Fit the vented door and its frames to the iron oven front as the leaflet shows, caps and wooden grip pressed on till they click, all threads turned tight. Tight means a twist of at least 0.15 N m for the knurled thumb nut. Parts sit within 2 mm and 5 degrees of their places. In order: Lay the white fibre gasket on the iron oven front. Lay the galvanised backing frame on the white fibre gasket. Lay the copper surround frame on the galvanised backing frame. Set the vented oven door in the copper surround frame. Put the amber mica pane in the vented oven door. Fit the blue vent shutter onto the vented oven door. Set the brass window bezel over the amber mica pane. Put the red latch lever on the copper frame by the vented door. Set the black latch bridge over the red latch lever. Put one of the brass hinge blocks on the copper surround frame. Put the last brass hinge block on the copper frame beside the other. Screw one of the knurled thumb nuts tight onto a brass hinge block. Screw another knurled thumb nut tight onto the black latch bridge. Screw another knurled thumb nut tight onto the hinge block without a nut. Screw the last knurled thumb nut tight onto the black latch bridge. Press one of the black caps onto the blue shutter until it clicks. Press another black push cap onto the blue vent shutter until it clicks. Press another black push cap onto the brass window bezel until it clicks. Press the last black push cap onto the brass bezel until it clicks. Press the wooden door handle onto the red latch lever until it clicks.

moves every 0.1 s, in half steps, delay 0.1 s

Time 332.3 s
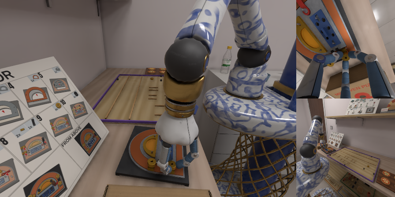C525 R515579321500600501529501404016t500484645i514508645m485508646e554469377

R502496500496626501500
R502496500498626500500
R502496502498624500500
R502496502498622500500
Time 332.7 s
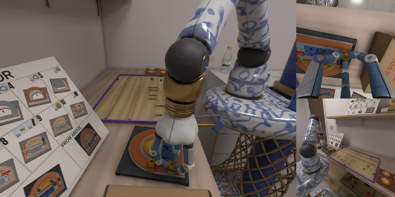C525 R514579321500600501435501424016t500485645i514508645m485508646e560468371

R502496502496626501500
R502496500496624501500
R502496500498624500500i489495494m510493494
R502498500498624500500
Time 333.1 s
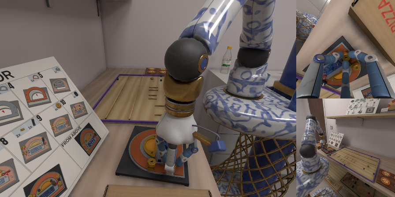C525 R514579321500600500400500503016t500485645i515508645m486508645e565468366

R502498500498626500500m510494495e532504469
R502498502498626500500
R502498502500624500500
R502498502500624500500
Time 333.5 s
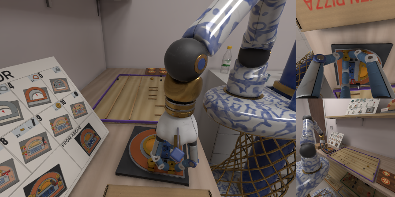C525 R514579321500600500441500580016t500485645i516508645m487507645e570469360

R502498502498624500500i487495494m508495496
R503498504498624502500
R503498504500624500500
R503498504500612500500t500503498i493498497m504498498
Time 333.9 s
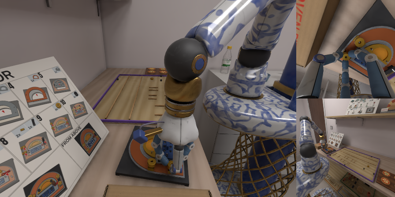C525 R514578321500600500525500597016t500484645i516507645m487506645e575472355

R503498504500588500500t500501500i500501500m500501500
R505498503500556500500t500500499i501501500m499501500
R502500502500526500500t500500499i502502500m498502500
Ri501501500
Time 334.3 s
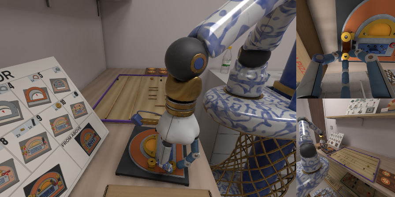C525 R515578320500600500564500577020t500481646i518508646m486507645e578473353

Rm499501500
hold
R500500502502488500500
R500498502502466500500t500502499i499500500
R500498502500434500500t500503499
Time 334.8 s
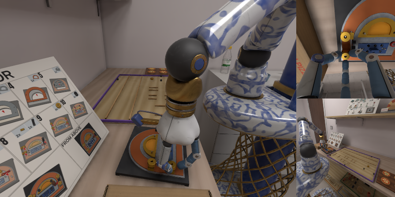C525 R515578321500600501560500580021t500481645i518508646m485508645e577473353

R500498502500406500500
R500498502502388500500
R500500500502384500500t500503499
R500498500502382500500
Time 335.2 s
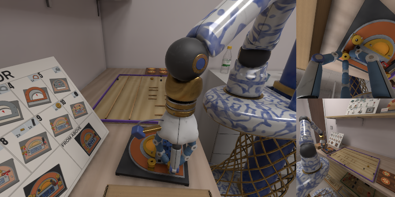C525 R515578321500600501495499600021t500482645i518509646m485508645e573470358

R500498500502382500500i499499499
R500498500502380498500
R500498500502384498500i499498499
R498500500502382500500t500501500i498498499
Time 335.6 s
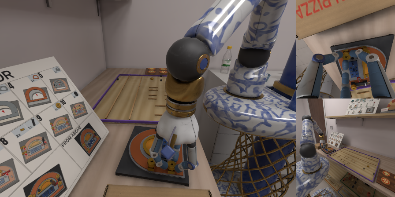C525 R515578321500600501422499563020t500484645i518509646m485508645e568468363

R500500500500382500500t500500501
R500500500502382500500t500499500
R498498500502382500500t500499500e480498519
R498498500502382500500t500499500
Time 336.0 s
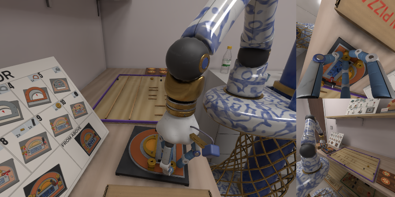C525 R515578321499600501401499484019t500483645i517508645m484508645e564467368

R500498500502382498500
R500500500504384499500
R500500500504382499500i500500501
R500500500502382500500
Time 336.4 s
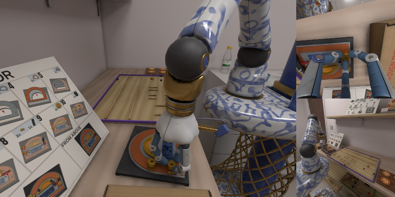C525 R515578321500600501447500415020t500483645i517507645m484508645e559468372

R500500500502384500500m502500499
R500500500504382499500m503500499
R500500500504382499500i500500499
R500500500504382499500
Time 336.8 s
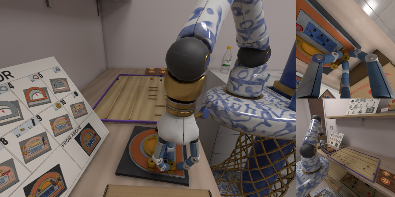C525 R515578321500600501528501404020t500482645i517508646m484508645e554469377

R500500500504382499500
R500500500502394500500t500502501i496500501m497502501
R500500500502418500500t500498501i497500501m498502501
R500500500502446500500t500506498i492497497m507496497
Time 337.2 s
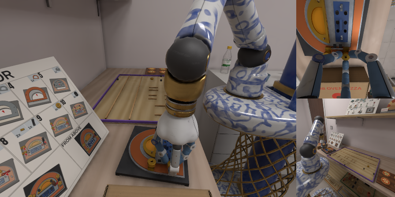C525 R515578321500600500588501452020t500482646i516508646m484509645e549470381

R500500500t500513493i483491489m518490490
R500500500500494500500t500516491i481489487m520488488
Rt500511494i486491491m514491492
hold
